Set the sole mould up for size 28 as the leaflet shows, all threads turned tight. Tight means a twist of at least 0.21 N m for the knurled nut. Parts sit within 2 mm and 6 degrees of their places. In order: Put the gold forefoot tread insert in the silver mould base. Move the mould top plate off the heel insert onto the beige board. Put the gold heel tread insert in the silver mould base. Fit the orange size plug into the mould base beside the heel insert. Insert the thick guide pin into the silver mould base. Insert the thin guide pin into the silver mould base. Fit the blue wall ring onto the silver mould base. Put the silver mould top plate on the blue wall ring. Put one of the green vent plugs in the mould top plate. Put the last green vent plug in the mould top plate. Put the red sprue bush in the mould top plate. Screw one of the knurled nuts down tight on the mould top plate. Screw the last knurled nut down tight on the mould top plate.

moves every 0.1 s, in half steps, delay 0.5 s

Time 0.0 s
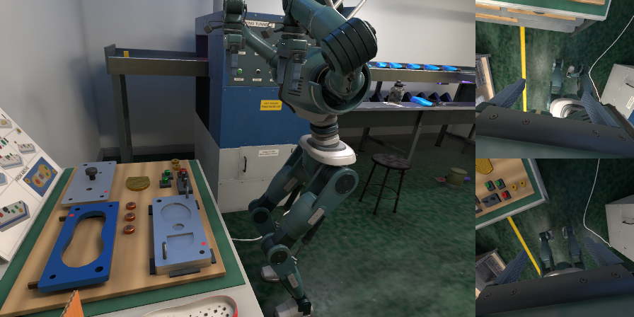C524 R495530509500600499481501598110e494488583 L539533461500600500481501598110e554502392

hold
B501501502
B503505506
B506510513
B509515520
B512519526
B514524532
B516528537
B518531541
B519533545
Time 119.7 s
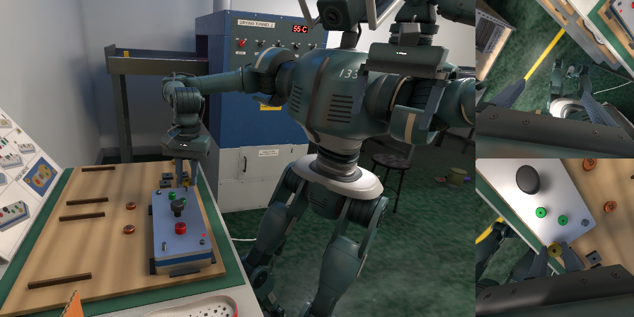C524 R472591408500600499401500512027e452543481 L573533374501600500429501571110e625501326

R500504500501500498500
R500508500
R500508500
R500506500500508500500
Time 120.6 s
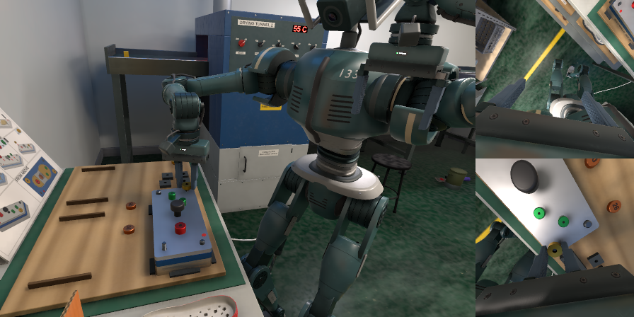C524 R472593408501600499401501512027e452544481 L573533374501600500429501571110e625501326

R500504500500618500500
R500504500500618500500
R500502500500618500500
R500502500502616501500
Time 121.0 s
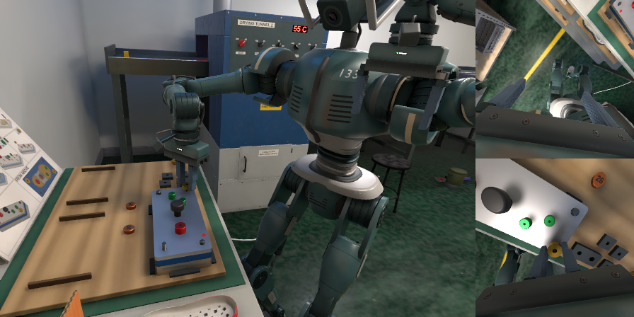C524 R472593408500600500428501570027e452545480 L573533374501600500429501571110e625501326

R500502500502616501500
R500502500500616503500e501506498
R500502500500618500500
R500502500500616500500
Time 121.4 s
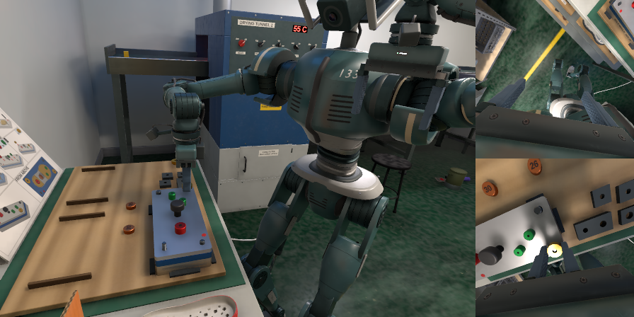C524 R472594408500600499506501600027e453548481 L573533374501600500429501571110e625501325

R500502500500616500500
R500502500502616501500
R500502500502618501500
R500502500502618501500
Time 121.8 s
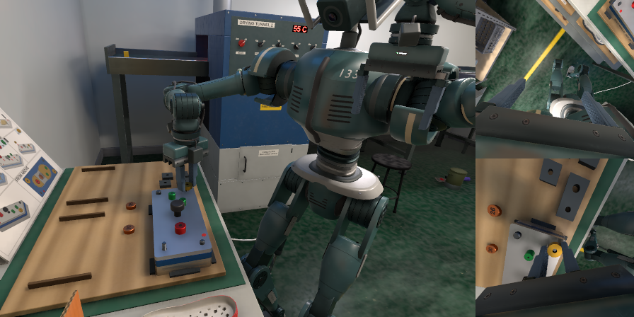C524 R472594408500600500579500561027e453549480 L573533374501600500429501571110e625502326

R500502500500616503500
R500502500500616503500
R500502500502616501500e497492500
R500502500500616500500
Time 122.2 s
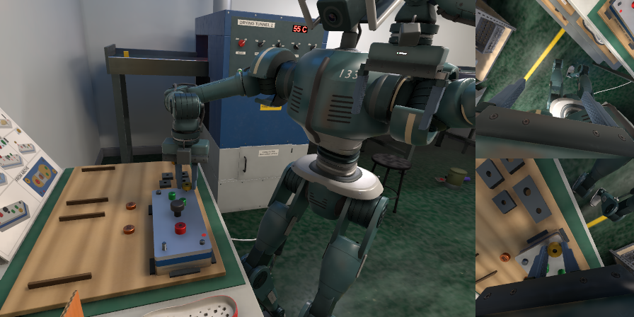C524 R472594408501600500598499480027e454552480 L573532374501600500429501571110e625501326

R500502500502616501500
R500502500502618501500
R500502500502616501500
R500500500500616500500
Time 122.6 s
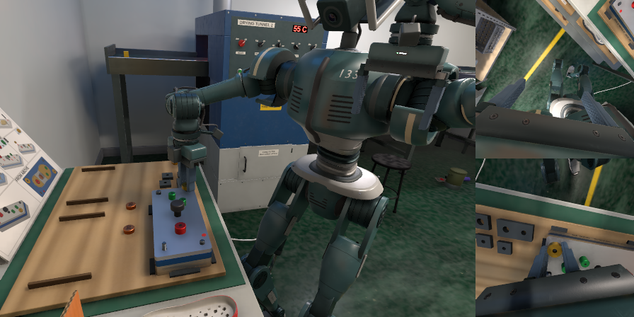C524 R472594408500600500548500412027e455554480 L573533374501600500429501571110e625501326

R500500500500608500500e503508500
R500500500502570501500
hold
R500500500500504500500
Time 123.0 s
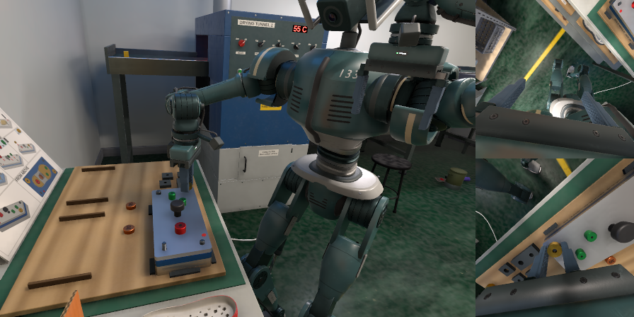C524 R472594408501600500465500406027e455556480 L573533374501600500429501571110e625501325

hold
R500500500500492500510
R500500500500450500500
R500500500500406500500
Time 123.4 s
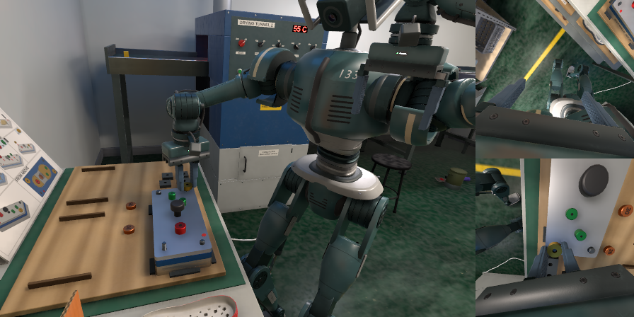C524 R472594408500600500417500444027e456557479 L573533374501600500429501571110e625502326

R500500500498384499500
R500500500500380497500
R500500500500380500500
R500500500500380500500
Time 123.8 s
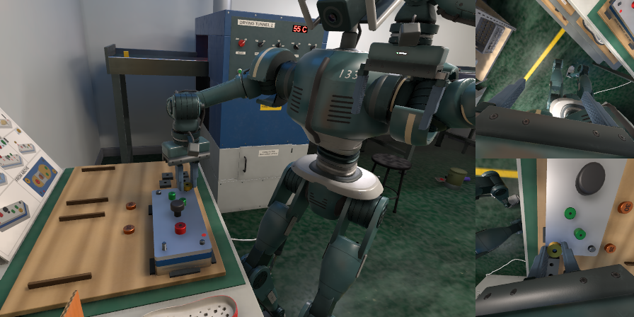C524 R472594408500600500421500439033e456556480 L573532374501600500429501571110e625502326

R500500500500378500500
R500500500498378499500
R500500500498380499500
R500500500500380500500
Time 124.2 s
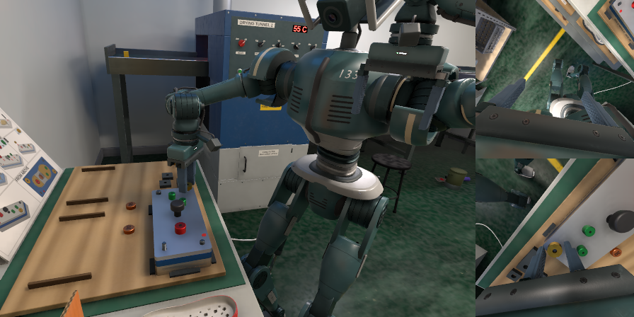C524 R472594408501600500492500400037e454553480 L573532374501600500429501571110e625502326

R500500500500380500500
R500500500501380498500
R500500500501378498500
R500500500498378499500
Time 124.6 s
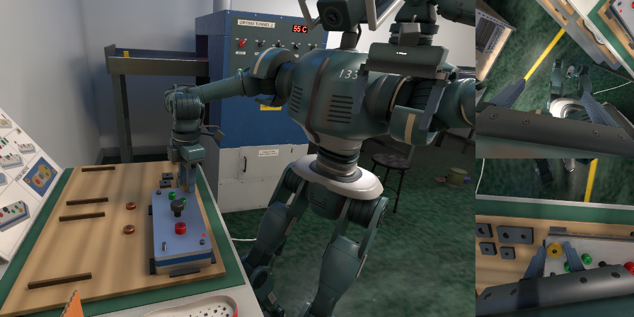C524 R472594408500600499573499432037e454551480 L573533374501600500429501571110e625502326

R499500502498380499500
R500500500500378500500
R500500500500378500500
R500500500501378498500
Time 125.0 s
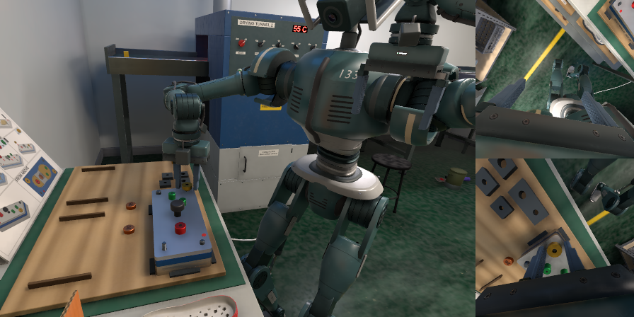C524 R473594408500600500599500514037e453548480 L573533374501600500429501571110e625502326

R500500500501380498500
R501500498498378499500
R500500500498380499500e497484500
R500500500500380500500
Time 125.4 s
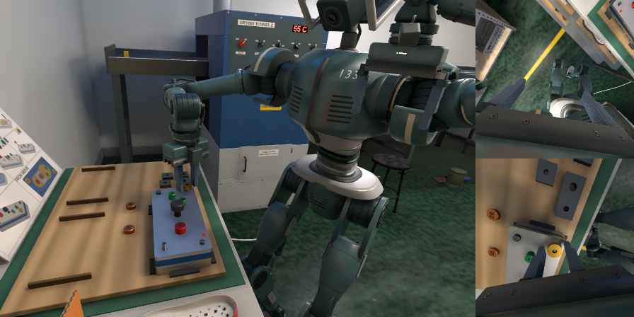C524 R472594408500600500551501586037e452546480 L573533374501600500429501571110e625502326

R500500500500380500500
R500500500501380498500
R499500502501378498500
R500500500500394500478
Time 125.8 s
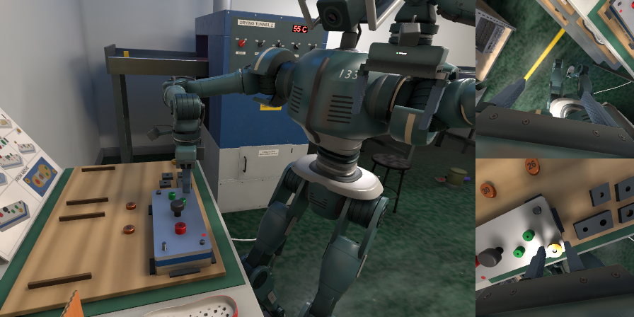C524 R473594408500600499465501594037e452544481 L573533374501600500429501571110e625502326

R500500500500478500500
R500500500500568500500
R500500500500612500500
R500500500500620500500
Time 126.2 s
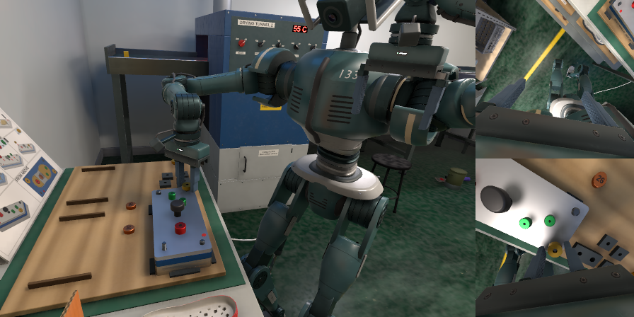C524 R472594408500600500405500532037e451542480 L573533374501600500429501571110e625502326

R500500500500622500500
R500500500502622501500
R500500500502620501500e500502500
R500500500500620503500
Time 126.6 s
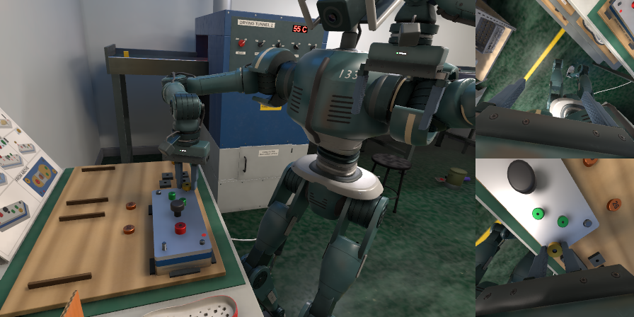C524 R472594408500600499406500535027e452543481 L573533374501600500429501571110e625502326

R500500500500622503500
R500500500502622501500
R500500500500622500500
R500500500500620500500
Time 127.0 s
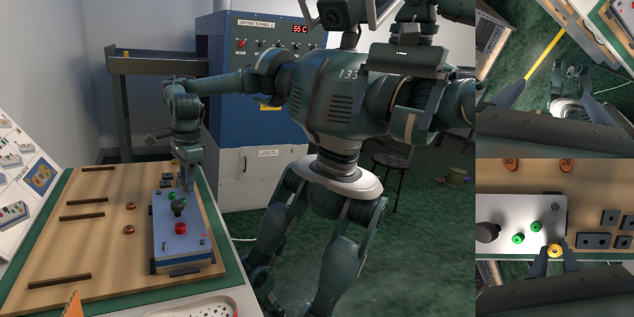C524 R472594408501600499468501595027e452545481 L573532374501600500429501571110e625501326

R500500500502620501500
R500500500502622501500
R500500500500622500500
R500498500500620500500
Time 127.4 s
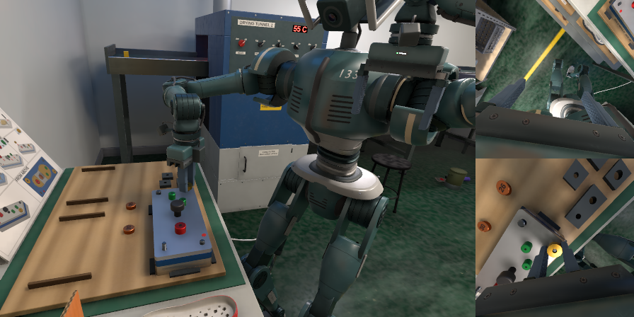C524 R472594408500600499554500584027e452547481 L573533374501600500429501571110e625501326

R500498500502620501500
R500498500502622501500
R500498500500622503500
R500498500500622503500e502506497
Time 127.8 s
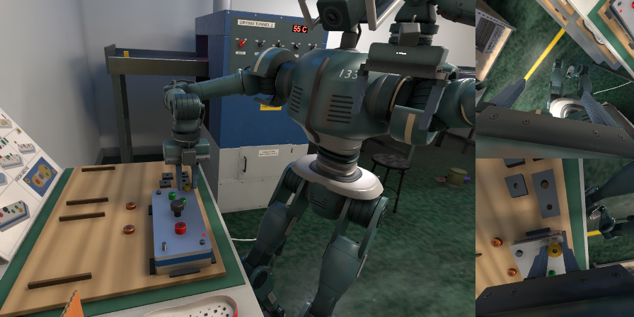C524 R472594408500600500599500511027e453549480 L573533374501600500429501571110e625501326

R500498500502620501500
R502498501502620501500
R500498500502620501500
R500498500502622501500
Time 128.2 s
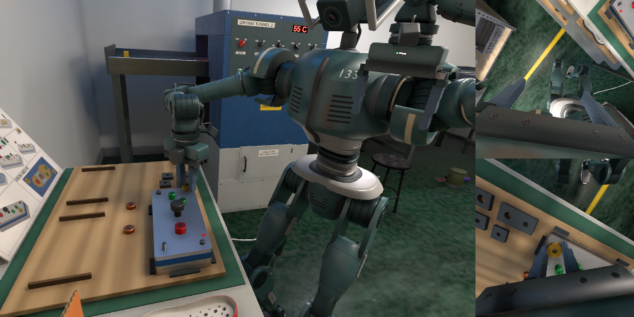C524 R472594408501600500571499429027e454552480 L573533374501600500429501571110e625501326

R500498500502622501500
R500498500502612501500
R500498500500570500500
R500498500500528500500
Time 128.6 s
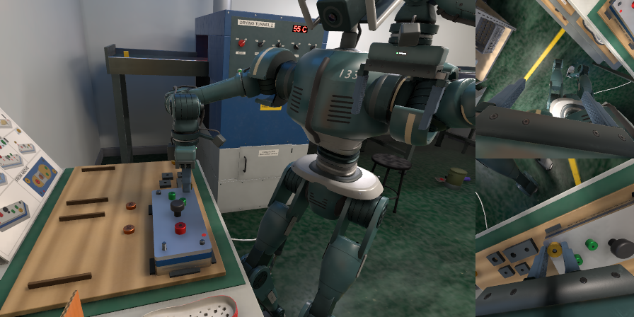C524 R472594408501600499490500401027e455554480 L573533374501600500429501571110e625502326

hold
hold
hold
hold
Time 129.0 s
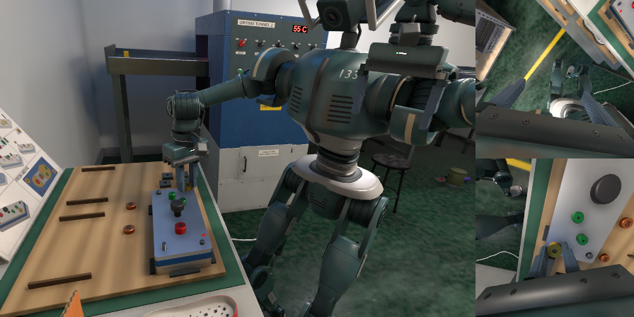C524 R472594408500600499420500440027e456557480 L573532374501600500429501571110e625501326

R501496498
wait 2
R501496498500450500510
R501496498500400500509
R502496501500380500500
R500500503501380498500
R499502502501380498500
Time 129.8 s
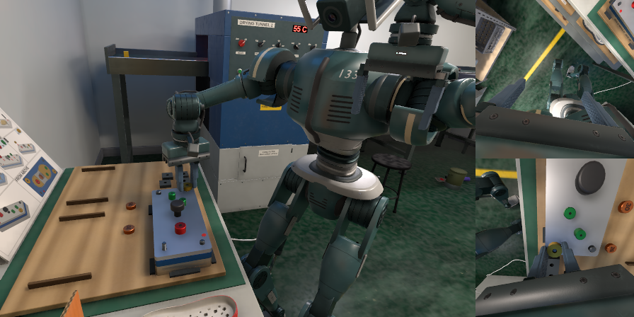C524 R472594408500600500417500445027e456557480 L573533374501600500429501571110e625502326

R500502500500380500500
R500500500498380499500
R500500500500378497500
R499500502500378500500
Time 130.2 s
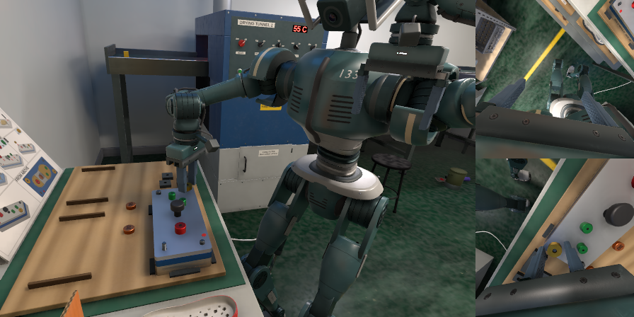C524 R473593408500600500481500402036e455554480 L573533374501600500429501571110e625501326

R500500500500380500500
R500500500500380500500
R500500500498378499500
R500500500500378497500
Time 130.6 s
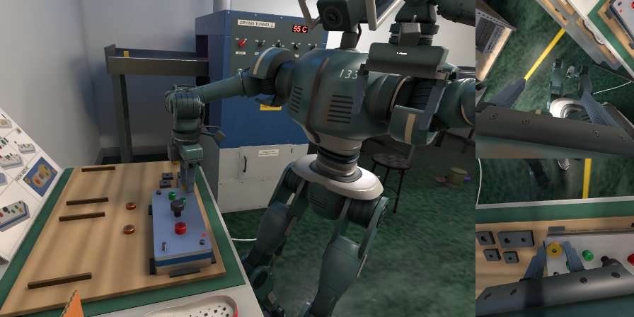C524 R473594408501600500565499424036e454552480 L573533374501600500429501571110e625502326

R500500500501380498500
R500500500500380500500
R500500500498380499500e496482502
R500498500498378499500
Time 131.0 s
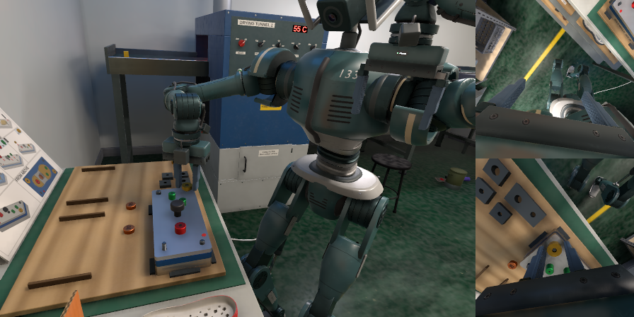C524 R473594408500600500600500503036e453549480 L573533374501600500429501571110e625502326

R500498500500380500500
R500500500500378500500
R500500500500380500500
R500500500501380498500
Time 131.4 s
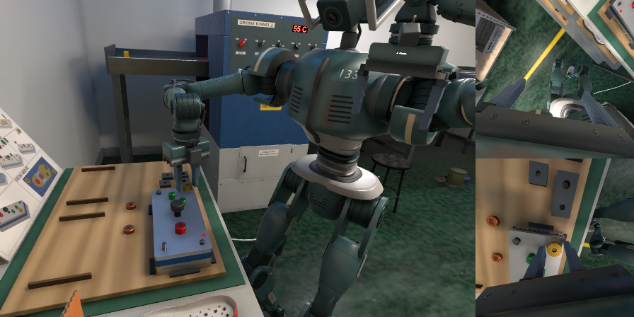C524 R473594408500600500561500580036e452546480 L573532374501600500429501571110e625501326

R500500500501378498500
R500500500498378499500
R500500500498378499500
R500500500500380500500
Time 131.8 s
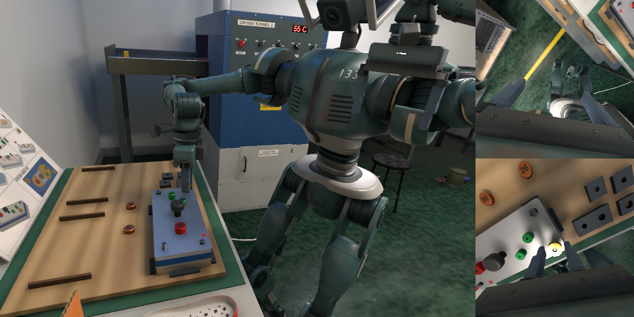C524 R473594408500600499477501597036e452544481 L573533374501600500429501571110e625501326

R500500500500396500478
R500500500500478500500
R499500502500568500500
R502500501502612501500
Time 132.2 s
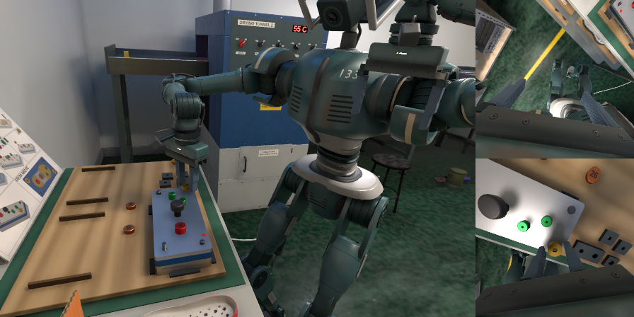C524 R473594408500600499409501542036e452543481 L573533374501600500429501571110e625501326

R502500501502620501500
R502500501500620500500e500502500
R502500501500622500500
R502502501500622500500
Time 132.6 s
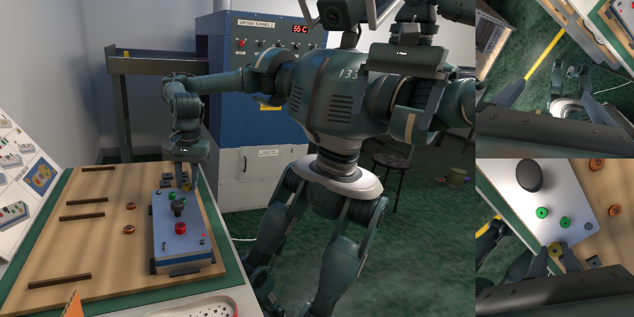C524 R472594408500600499403500524028e452542481 L573533374501600500429501571110e625501326

R502502501500620500500
R502500501500620500500
R502502501502622501500
R503502500502620501500
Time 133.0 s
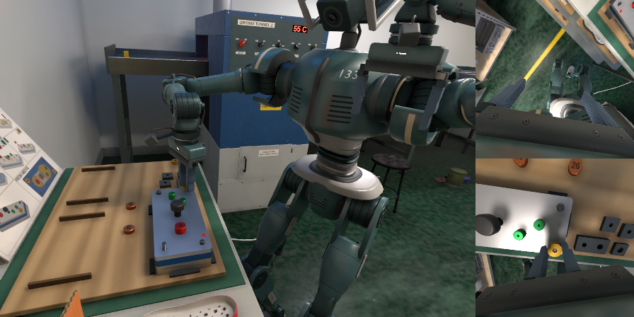C524 R472594408500600499458501591027e452544481 L573533374501600500429501571110e625502326

R503502500500620500500
R501502498500622500500
R501502498500622500500
R501502498500622500500
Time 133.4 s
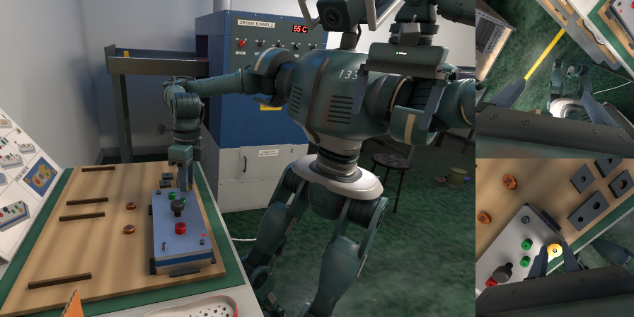C524 R472594408500600500544501590027e452546481 L573533374501600500429501571110e625502326

R501502498500620500500
R501502498502620501500
R501502498502622501500e502506497
R501502498500622503500
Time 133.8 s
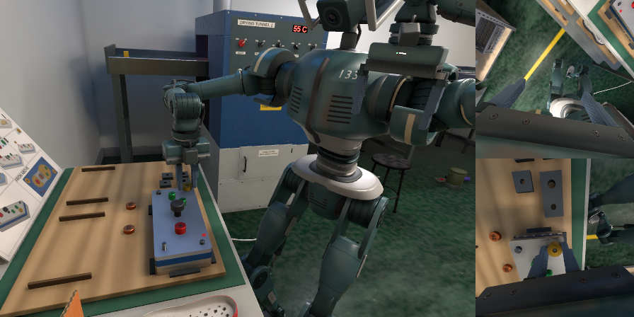C524 R472594408500600500598500521027e453548480 L573533374501600500429501571110e625502326

R500500500500620503500
R500500500500620503500
R500500500502620501500
R500500500500622500500
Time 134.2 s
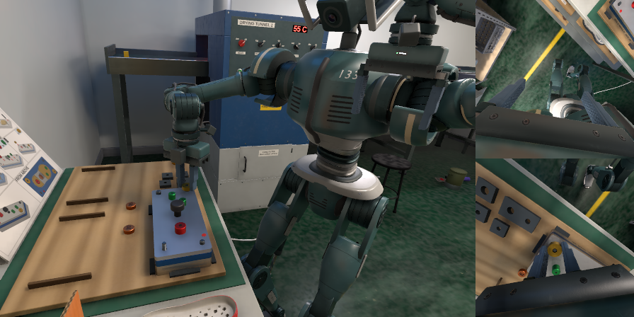C524 R472594408501600500578500437027e454551480 L573532374501600500429501571110e625502326

R500500500500622500500
R500500500502622501500
R500500500502612501500
R500500500500570500500
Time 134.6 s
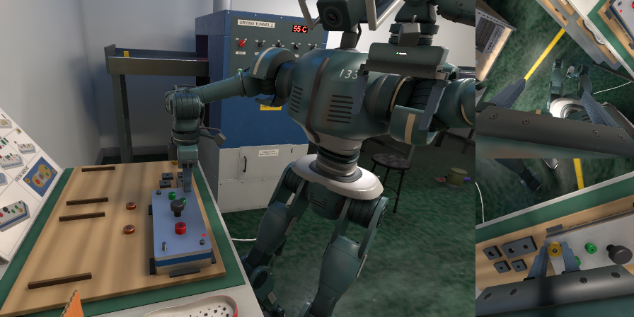C524 R472594408500600500501500400027e455553480 L573533374501600500429501571110e625501326

R500500500500528500500
hold
hold
hold
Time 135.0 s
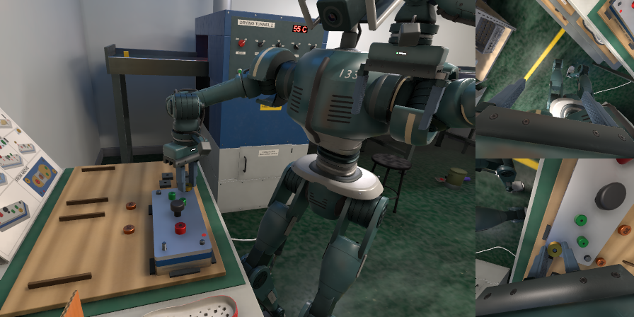C524 R472594408500600499424500435027e456557480 L573533374501600500429501571110e625501326

hold
R500502500
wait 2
R502502501500450500510
R502502501500400500509
R500502500500380500500
R500500500500380500500
R500500500500378500500
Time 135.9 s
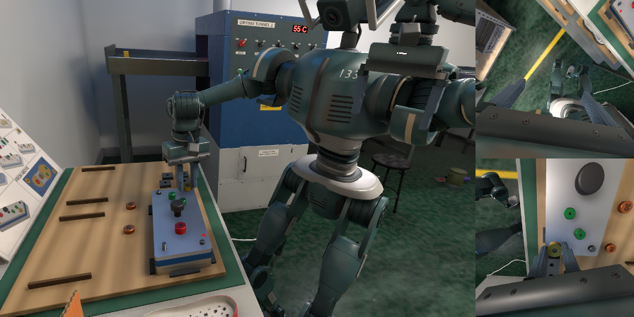C524 R472594408500600499417500445027e456557480 L573533374501600500429501571110e625501326

R500500500498378499500
R499500502500378497500
R500500500501378498500
R498500499500380500500
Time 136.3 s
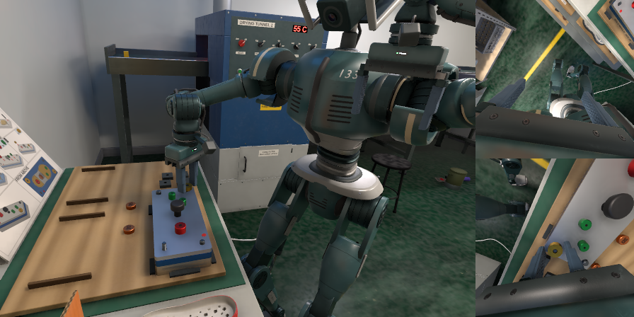C524 R473594408500600500470500405036e455554480 L573533374501600500429501571110e625501326

R498500499498380499500
R500500500498380499500
R500500500500378500500
R500500500500378500500
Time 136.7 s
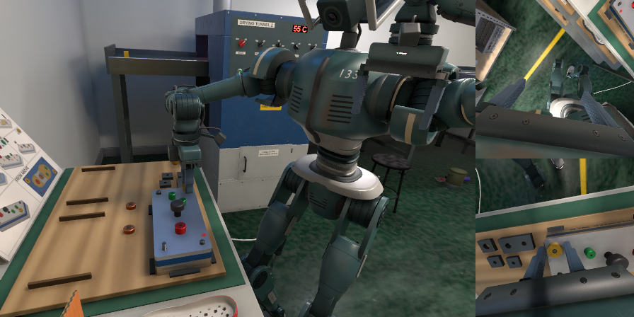C524 R473594408501600500556500417036e454552480 L573532374501600500429501571110e625501326

R500500500500380500500
R500500500498380499500e496482502
R500500500500378497500
R499500502501378498500
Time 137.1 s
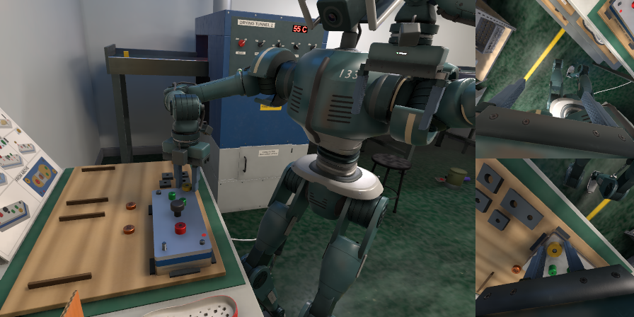C524 R472594408500600500600500492036e453549480 L573532374501600500429501571110e625501326

R500500500500380500500
R500500500498380499500
R500500500500378500500
R500500500500378500500
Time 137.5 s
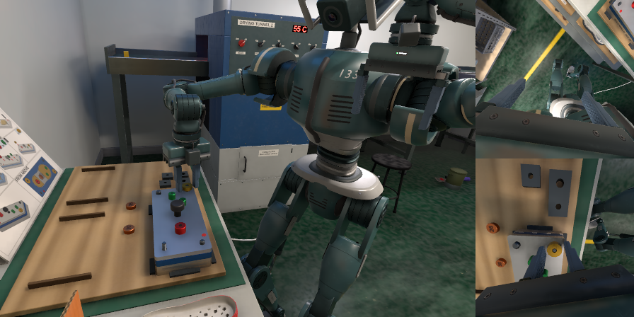C524 R472594408500600499569501572036e452546480 L573532374501600500429501571110e625501325

R501500498500378500500
R500500500501380498500
R500500500501380498500
R500500500498378499500
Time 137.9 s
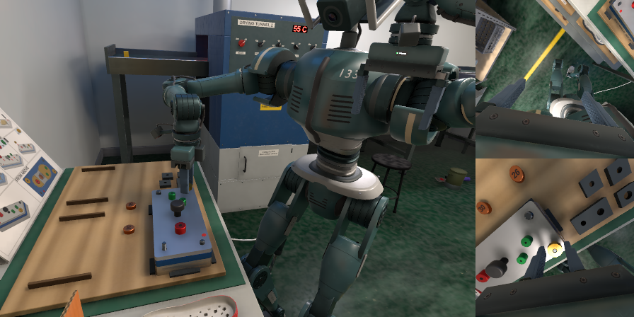C524 R472594408500600499487501599036e452544481 L573533374501600500429501571110e625501326

R500500500498394499478
R500500500500478500500
R500500500502568501500
R500500500502612501500
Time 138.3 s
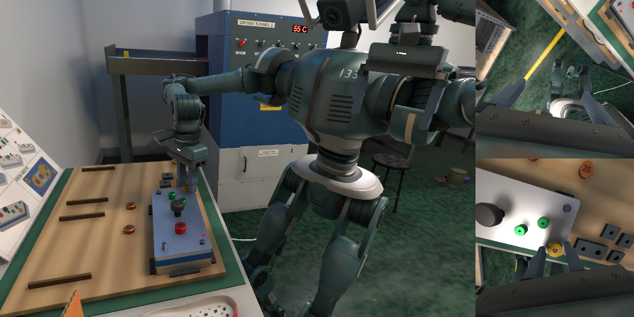C524 R472594408500600500415500553036e452543480 L573533374501600500429501571110e625501326

R500500500500620500500e500500500
R500500500500620500500
R502500501502622501500
R502500501502622501500
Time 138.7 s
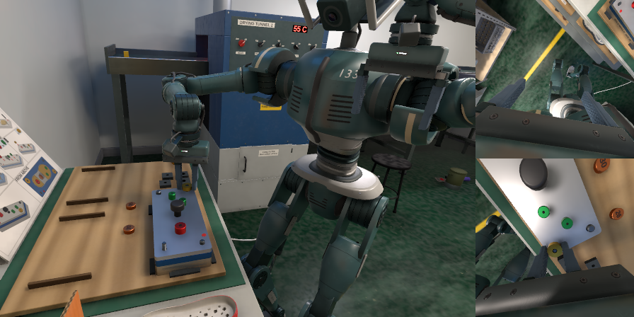C524 R472594408500600499401500514028e452543481 L573533374501600500429501571110e625501326

R502500501502622501500
R500500500502622501500
R500500500502620501500
R500500500502620501500
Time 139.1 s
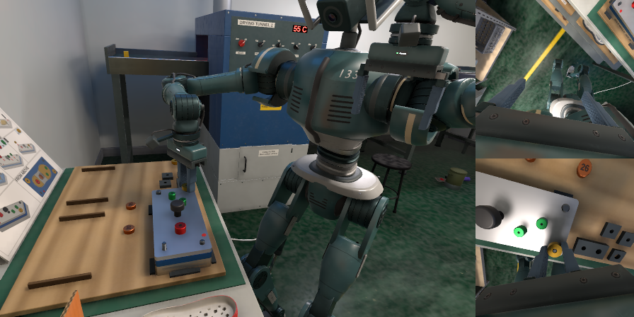C524 R472594408500600499448501585027e452543481 L573533374501600500429501571110e625502326

R500500500502620501500
R500500500500622500500
R500500500500622500500
R500500500502622501500
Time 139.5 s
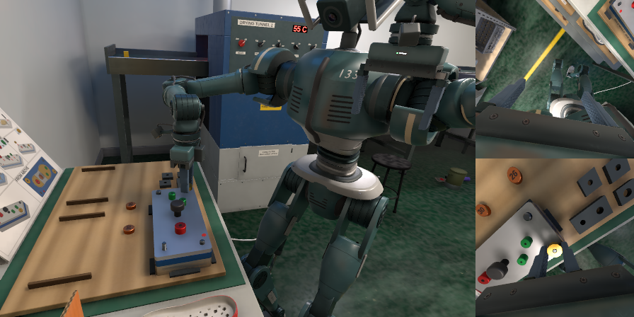C524 R472594408500600499534501594027e452546481 L573532374501600500429501571110e625501326

R500500500502622501500
R500500500500622503500
R500500500500620503500
R500500500502620501500
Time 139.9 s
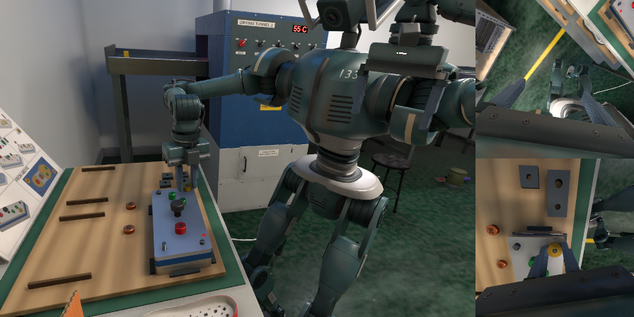C524 R472594408500600500595500532027e453548481 L573533374501600500429501571110e625501326

R500500500502622501500e501506498
R500500500502622501500
R500500500502620501500
R500500500502620501500
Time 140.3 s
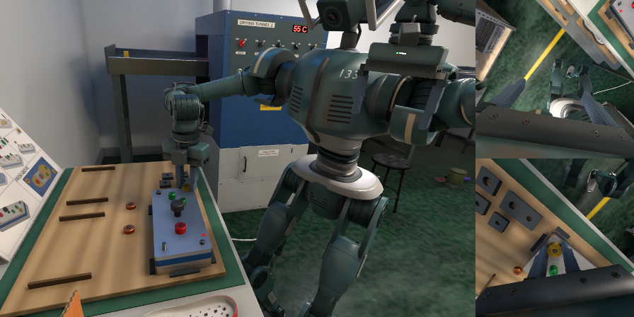C524 R472594408500600500585500447027e454551480 L573533374501600500429501571110e625501326

R500500500502620501500
R500500500502622501500
R500500500502614501500
R500500500502572501500
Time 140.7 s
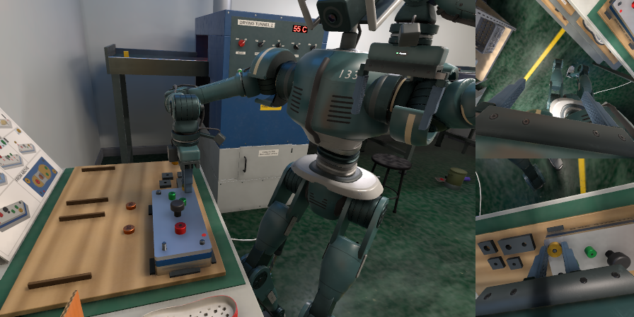C524 R472594408501600499511499401027e454553480 L573533374501600500429501571110e625502326

hold
R500500500500504500500
hold
R502500501500492500510
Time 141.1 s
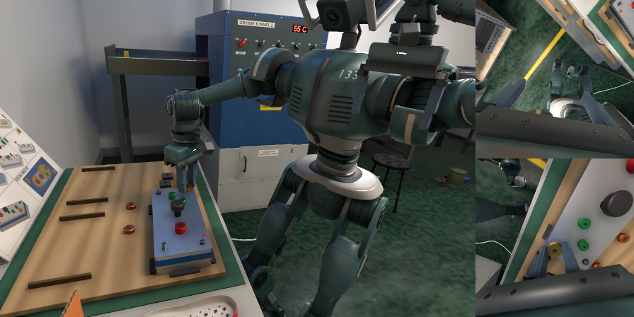C524 R472595408500600499430500428027e456557480 L573532374501600500429501571110e625502326

R502500501500450500509
R500500500500406500500
R500500500501384498500
R500500500501380498500
